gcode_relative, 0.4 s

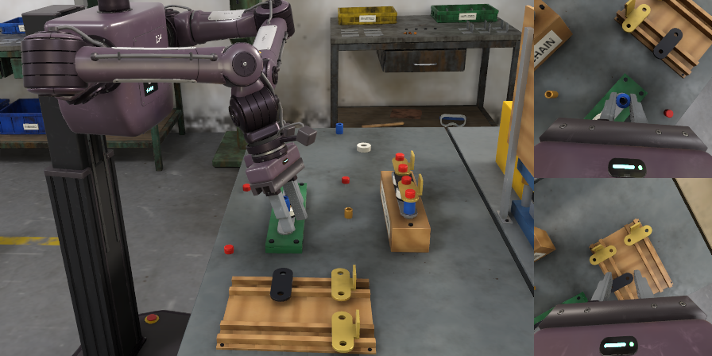R 555 -368 183, 33 -8 -94, -24 -97 -1, 39. L 479 -138 96, 34 -32 -88, -69 -73 0, 22. Base. Camera 769 -1267 684, -25 87 -41, 96 26 -4

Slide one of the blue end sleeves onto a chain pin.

T2 G91 G1 X-0.6 Y-0.2 Z-5.7 A0.0 B0.0 C0.0 S0.0
